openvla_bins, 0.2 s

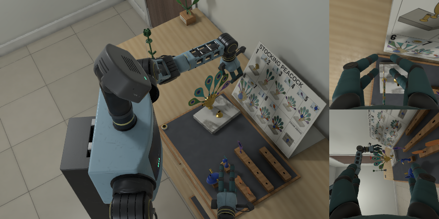R 228 253 1619, 15 -66 74, 17 75 63, 112, tips 19 -66 131, 19 66 131, -19 66 131, -19 -66 131. L 297 -149 2013, 20 53 82, 61 59 -53, 24, tips 18 20 131, 19 -20 131, -19 -20 131, -19 20 131. Base. Camera 1669, -14 -61 -78

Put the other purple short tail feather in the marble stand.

128 128 128 128 128 128 255 128 128 128 128 128 128 128 128 128 128 128 128 139 119 117 132 142 139 54 128 128 128 128 128 128 128 128 128 128 128 128 128 128 128
